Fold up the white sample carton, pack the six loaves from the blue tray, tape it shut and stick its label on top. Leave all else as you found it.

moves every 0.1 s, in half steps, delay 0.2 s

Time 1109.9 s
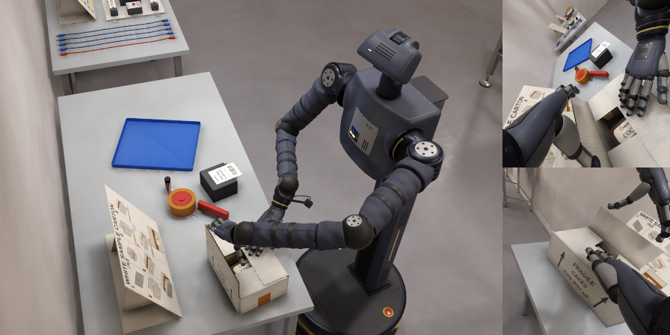C544 R525888549503598478435486425032t556603575i527644597m505656598r481647592l460624584e540849659 L489856523493600499544502410096t515536607i521370607m504370608r488369604l469375583e573787485

Rm495487514 L462528481496500506500e472524535
Rm494487514r501496505 L485546493
Rm494486514 L500546500
R501518508508502491500r502496506 L517538507500500500500
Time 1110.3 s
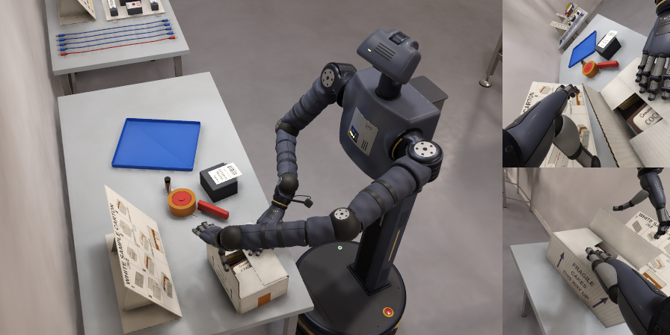C544 R524888549503597478435485425031t556603575i527644597m505655600r481647594l460624584e540850659 L476857516486599495544502410096t515536607i521370607m504370608r488369604l469375583e566790493

Rr502496506 L533524516501500497500
Rr502495506 L541518520502500495500
Rr502494506 L543520521503500490500
Rm494488511r502495505 L541530522504502488500i503501501e513502487
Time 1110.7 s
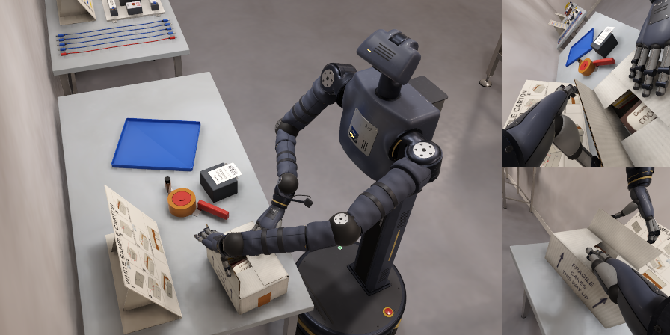C544 R524888549503597477435484425031t556603575i527644597m505654601r482646596l460624584e540850659 L479864518486599495544502410096t515536607i520370606m504370608r488369604l469375583e568794491

Rr502495506 L539538523506502487500
Rm494487511 L539544521506502487500t501500500i505502503
Rm494487512r502494507 L536550517504502486500t502500500i506502503
L530554515504502486500i505503503
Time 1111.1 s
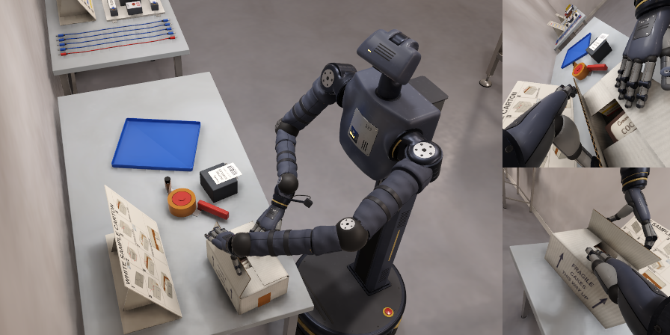C544 R524887549503597477435484425030t556603575i527644597m505654601r482646596l460624584e540850659 L487868522492600499545503411096t514536606i518369605m504370608r488369604l469375583e572794487

Rm494487512 L523558513504502488500
L518552509505502490500
L512544504503500490500t502500501i503503502
Rm493486513 L508530504502500495500
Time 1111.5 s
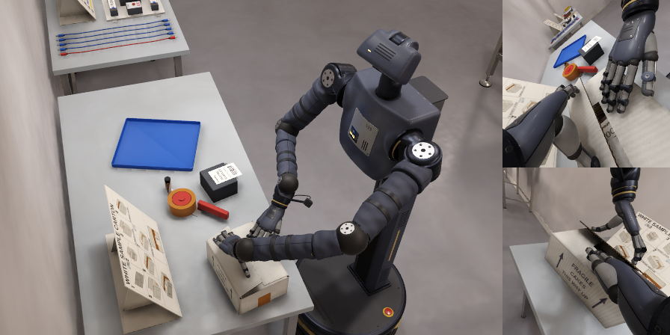C544 R524887549502597477435484426030t556603575i527644597m505653601r482646597l460624584e540850659 L494878525501600503544502410096t514537605i522369607m504370608r488369604l469375583e572800488

Rr501493507 L505518502t504500501i499500500
L503514501501500497500i497499499
Lt504499501m502502501
Rm494487512 Li498499499m502502502
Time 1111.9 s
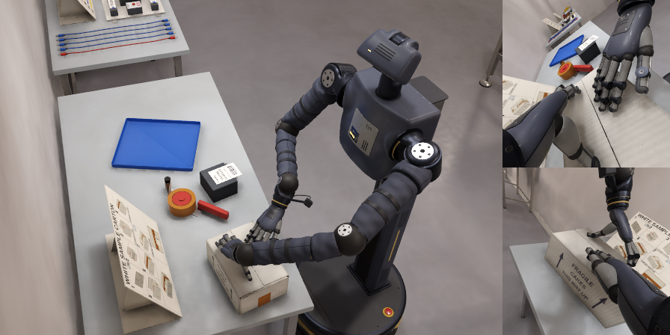C544 R524887549502597477435484426030t556603575i527644597m505653602r482645597l460624584e540850659 L495882526504600504544502410096t513537606i524372608m503368607r488369604l469375583e572803490

R507514508510502492500 L502506499t502492507i499509507m501510508r500509508l502507508e498496501
R511498509512502498500r502494507 L499492498t501487511i500512510m501514512r500512510l503510511
R517474511512500504500r502494507 L494466496i500512509r499512510l502510510
R520444510511500513500 L492436488t500489508i500513509m500515510r499512509l501510509
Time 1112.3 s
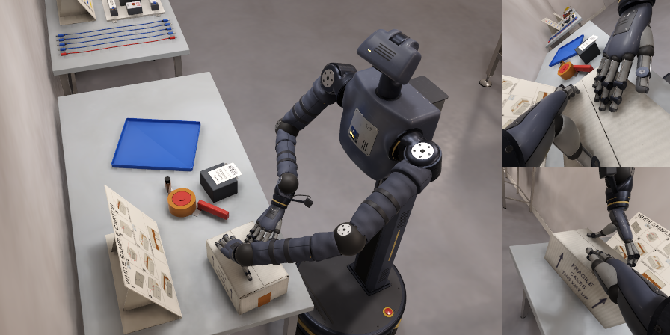C544 R524887549502598478435485425030t556603575i527644597m504653602r482645597l460624584e540850659 L495882526505600505544502410096t514537606i521372609m503368608r488370605l470376585e571803491

R509430508505500521500m498493507r499502498 L493412479t500492505i500513508m500515509r500512508l500511509e507446477
R486432503494500525500m498498502r499505494 L499400473t500494503i500513507m500513507r500513506l500510508e511438471
R459440503483500525500m501502499 L504402469499496498500t500496502i500515505m500513504r500514503l500509506e519442470
R442448509478500522500m505507494r499503496 L505412471501488497500t500495502i500513502m500513501r500513501l501510506e526446470
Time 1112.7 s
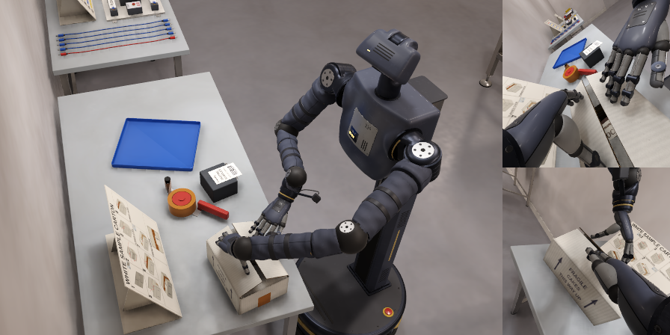C544 R527877551491598483437481425024t556603575i527644597m499642613r484639604l460624584e540850658 L494870524505600505544502410096t515524617i521387620m504385621r487386618l472389598e572795487

R431450521482500517500m506508493 L502430476504476494500t500493504m500512500r500513500l500510505
R428448537490500508500m505507493e460464550 L503452484506464492500t500492504i500512500m500513500r500513500l500509504
R428442548495498504500m502506493e451450555 L501470491506456492500t500490504i500512500m500513500r500512500l500509503
R428440556e455440560 L502482495506456494500t500489502i500512500m500512500r500506500l500510502
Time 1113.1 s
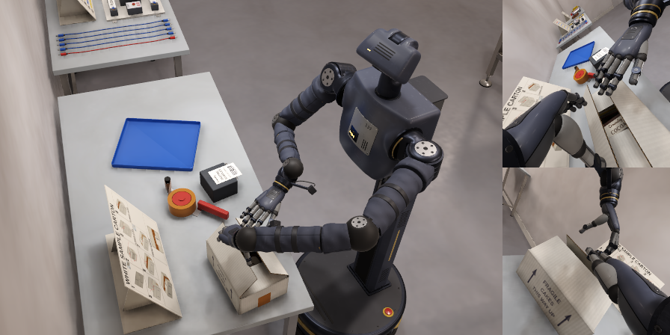C544 R517866552477593471441463428026t556603575i527644597m501646610r483644598l460624584e537846664 L495853518506600506550502413096t515518620i521403625m504400625r487401621l472401605e577784481

R428438561e462434562 L501488497506460494500t500491501i500505500m500505500r500505500
R429438564e466430562 L501492496507462496500t500488500i500503500m500504500r500504500l500504500
R432440567e474426566 L501494496507460496500t500486500
R435440571e483422567 L502496495507460496500t500486500
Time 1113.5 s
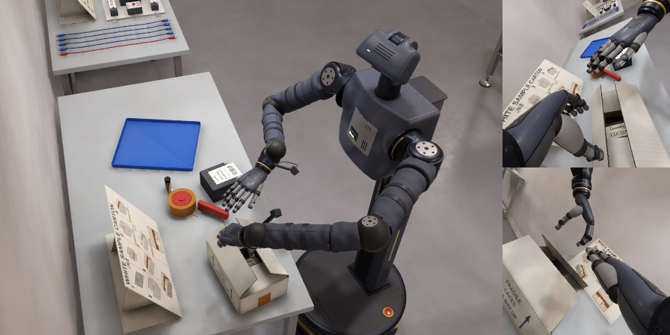C544 R499852564474591468443459429030t556603575i527644597m504653602r482645597l460624584e527833677 L495846517509599513576502435073t515505624i521417625m504416625r488414621l472415609e582778476

R438440574e492418568 L502494495507458496500t500485501i500508500m500505500
R441442575e500416568 L502496495508458497500t500497500i500501500m500501500
R443444574 L502492495509456497500t500499500i500499500
R449448572 L504492494509452497500m500498500
